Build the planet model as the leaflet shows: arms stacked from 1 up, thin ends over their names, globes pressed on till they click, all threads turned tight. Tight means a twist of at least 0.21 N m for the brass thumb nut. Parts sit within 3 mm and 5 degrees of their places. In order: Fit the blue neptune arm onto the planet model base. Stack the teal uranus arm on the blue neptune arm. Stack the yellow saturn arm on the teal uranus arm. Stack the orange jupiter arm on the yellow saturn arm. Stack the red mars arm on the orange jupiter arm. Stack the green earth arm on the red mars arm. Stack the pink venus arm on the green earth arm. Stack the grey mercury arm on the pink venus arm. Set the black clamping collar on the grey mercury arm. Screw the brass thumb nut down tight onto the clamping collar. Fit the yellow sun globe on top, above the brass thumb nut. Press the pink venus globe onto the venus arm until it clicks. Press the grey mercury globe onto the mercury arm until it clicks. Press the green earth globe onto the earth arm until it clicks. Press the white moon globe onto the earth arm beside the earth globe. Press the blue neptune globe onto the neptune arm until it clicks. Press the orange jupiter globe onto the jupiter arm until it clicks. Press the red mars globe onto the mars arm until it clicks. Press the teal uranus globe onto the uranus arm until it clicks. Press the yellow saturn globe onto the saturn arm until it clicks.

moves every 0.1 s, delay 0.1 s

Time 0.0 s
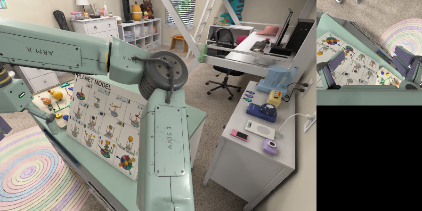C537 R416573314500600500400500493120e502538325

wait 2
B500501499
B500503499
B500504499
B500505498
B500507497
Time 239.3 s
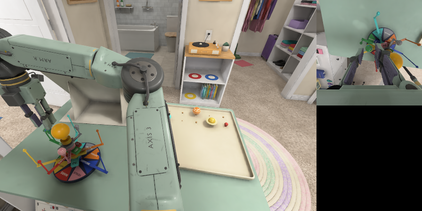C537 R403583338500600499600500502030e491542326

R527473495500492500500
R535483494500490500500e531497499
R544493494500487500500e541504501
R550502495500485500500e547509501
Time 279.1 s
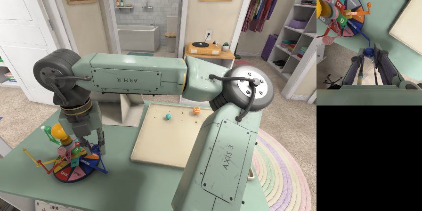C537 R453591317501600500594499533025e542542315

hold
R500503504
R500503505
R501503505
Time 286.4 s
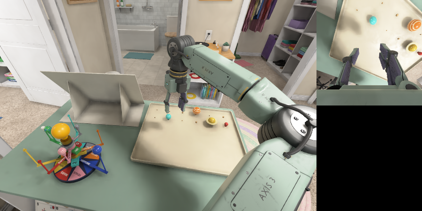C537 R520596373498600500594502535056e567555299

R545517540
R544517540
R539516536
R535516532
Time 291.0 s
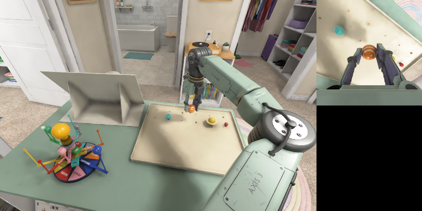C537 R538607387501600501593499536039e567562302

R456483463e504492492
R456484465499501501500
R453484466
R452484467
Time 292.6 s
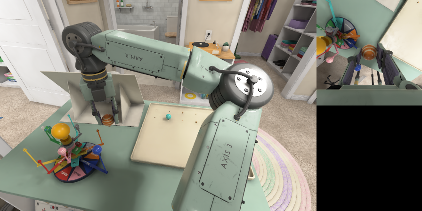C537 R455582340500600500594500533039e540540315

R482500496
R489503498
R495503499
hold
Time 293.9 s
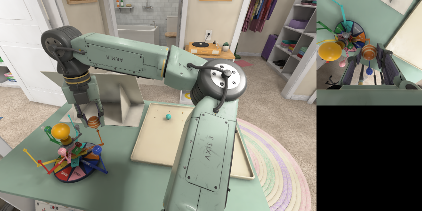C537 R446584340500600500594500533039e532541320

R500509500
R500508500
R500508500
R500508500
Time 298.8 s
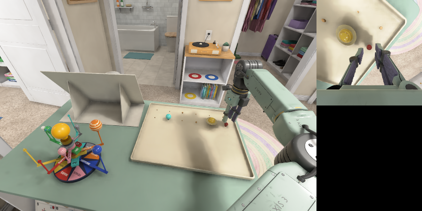C537 R584617379500600500593500536032e577567290

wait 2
R500504500
R500509500
R500515500
R499519500
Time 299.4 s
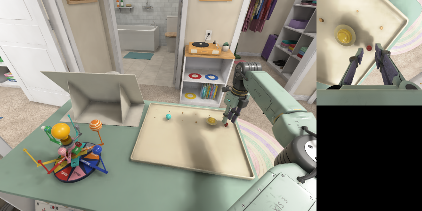C537 R585619379500600500593500536032e577568290

R499516500
R500510500
R500504500
hold
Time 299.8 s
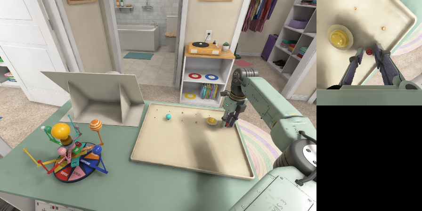C537 R584625379500600500593500536032e577571289

hold
R500500500500500500468
hold
hold
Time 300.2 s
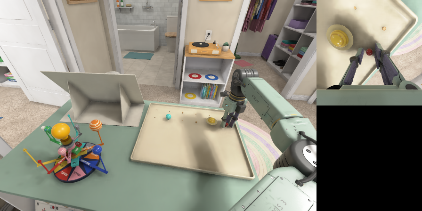C537 R584625379500600500593500536028e578571289

hold
hold
hold
hold
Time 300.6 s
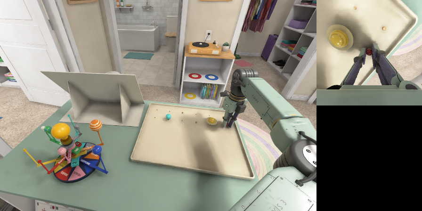C537 R584625379500600500593500536016e577571289

hold
hold
hold
R500495501
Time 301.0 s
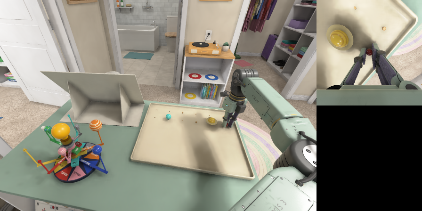C537 R584625379500600500593500536015e577571289

R500488500
R498478499
R495470498
R487465495
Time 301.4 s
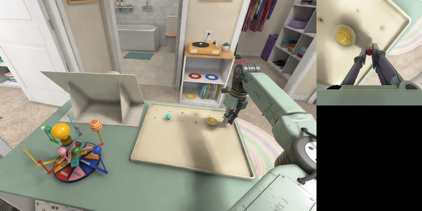C537 R584619379500600500593500536014e577569289

R478465491
R468468487
R461472484
R454477482
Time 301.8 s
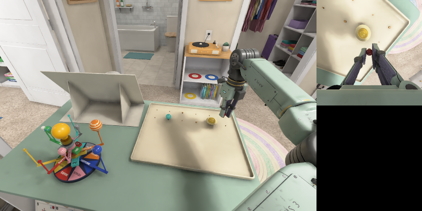C537 R575606375500600500593499536014e577561286

R449482480
R445485478e501493493
R446489478
R445491478
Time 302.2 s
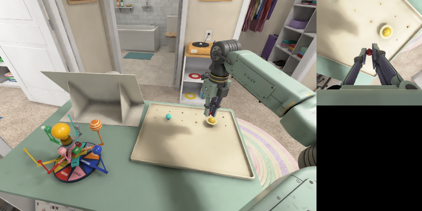C537 R554597367501600500593499536014e578556282

R444492478499501501500
R443492478
R444492478
R444491478
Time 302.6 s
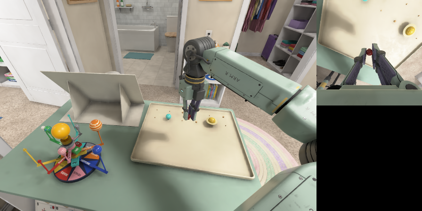C537 R530593357501600500594499535014e576552282

R445492478500501501500
R444492478
R443491478
R444491478
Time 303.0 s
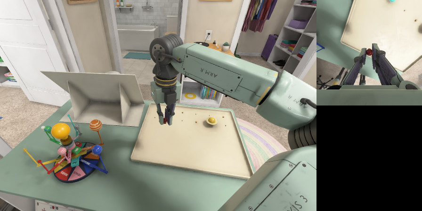C537 R503589346501600500594499534014e571545287

R445492478e479498529
R444492478e476500532
R444492478499501501500e470500534
R445491479e466498533
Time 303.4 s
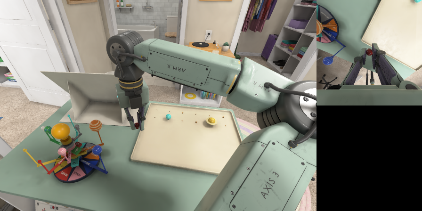C537 R479586337501600500594499534014e561542298

R444491478e462495531
R445492478e458498531
R445492478e455495527
R444492479e450499528
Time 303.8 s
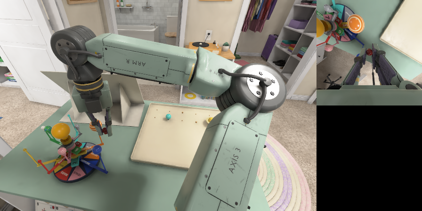C537 R455582327500600500594500533014e545540312

R446493479e449499524
R445495478e446499520
R446497479e445503517
R450501480e449502512
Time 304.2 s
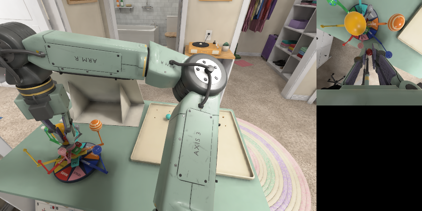C537 R431579317501600500594500533014e522539322

R456505482e456499506
R467509487e468500503
R478512492e478509505
R487513496500501501500e486514507
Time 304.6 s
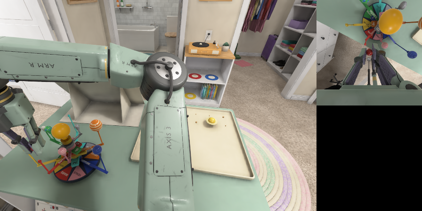C537 R414582311501600500594500533014e502539325

R494510498e493514507
R499505499e498508504
hold
hold
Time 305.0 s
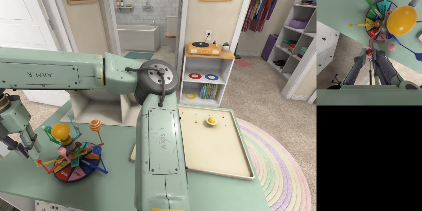C537 R412585310500600500595500533014e498544328

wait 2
R500504501
R500508501
R500511501
R500513500
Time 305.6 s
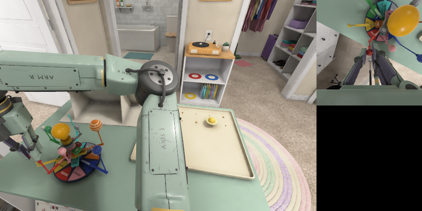C537 R412587310500600500595500533014e498545328

R501512500
R501510501
R500508500
R500508500
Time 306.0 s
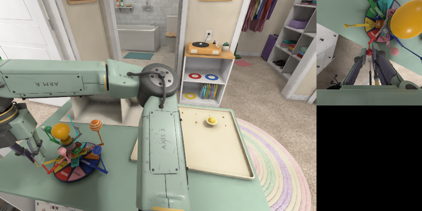C537 R412592310500600500595500533014e499547329

R500509500
R500510500
R500511500
hold
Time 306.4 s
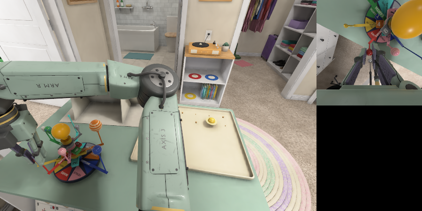C537 R412593310499600500595501533014e499547330

hold
R500505501
R500501501500500499511
R500500500
R500500500500500500500
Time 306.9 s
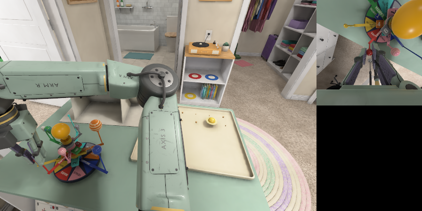C537 R412593310500600500595500533016e499547329

hold
hold
hold
R501495500
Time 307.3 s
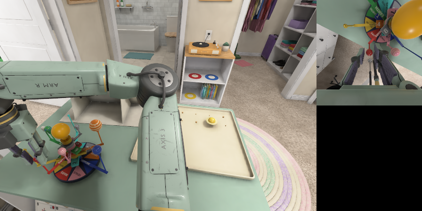C537 R412593310500600500595500533026e499547329

R502489501
R508482504
R517478507500500500517
R531478513500501500500e529498497
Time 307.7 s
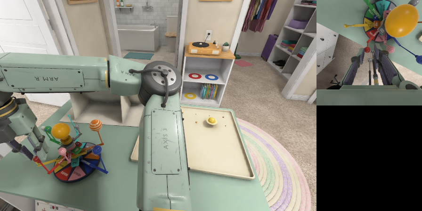C537 R414588311500600500594500533026e500545328

R542483519500502500500e540503497
R549489524500503500500e547506495
R553493526500503499500e550509493
R553496528500504499500e548510490
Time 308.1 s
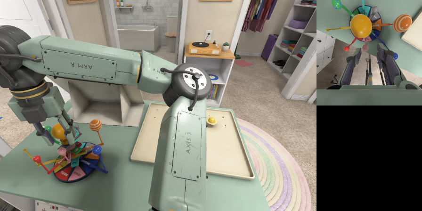C537 R430581318499600500595501530043e517546327

R553499531500504499500e550500481
R552501533500504499500e547498478
R550501533500504499500e540502480
R550502535500505500500e537497476
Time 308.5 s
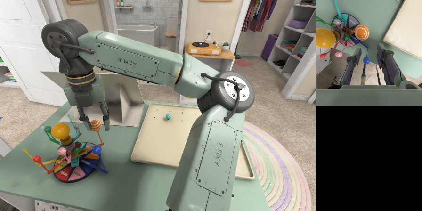C537 R456580333500600500597500524043e538547320

R549501537500505500500e531497477
R547500538500505499500e523503484
R545502540500505499500e517506489
R545502542500505499500e514495486
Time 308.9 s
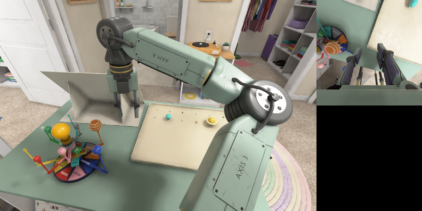C537 R474580347499600499598501518043e552548311

R543502542501505500500e509494489
R541504543501505500500
R540509545501504499500
R536515544501504499500
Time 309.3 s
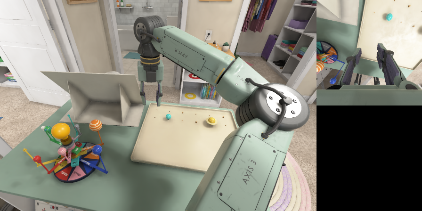C537 R496582368499600499600501509043e556548307

R532521541501504499500
R527529537501503499500
R522536532501502500500
R515541524501502500500
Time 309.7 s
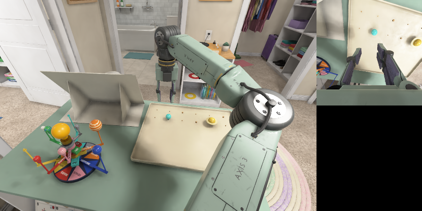C537 R508590383500600499600500505043e555553311

R509542516501502499500
R505539510
R502531506
R500522502
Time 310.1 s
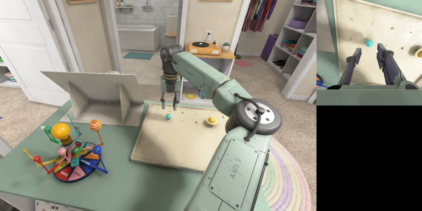C537 R513609391500600499600500502043e556562313

R499512500
R499505500
hold
R500500500
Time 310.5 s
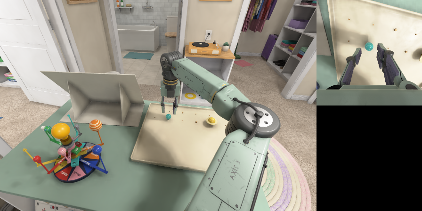C537 R513614391500600500600500502043e557565313

R500500500
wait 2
R500503500
R500507500
R500512500
R500516500
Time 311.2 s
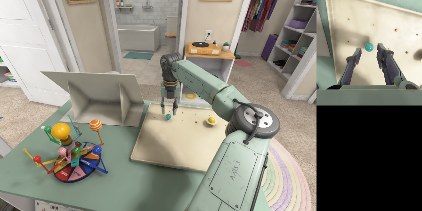C537 R513615391500600500600500502043e557566313

R500518500
R500516500
R500511500
R500507500
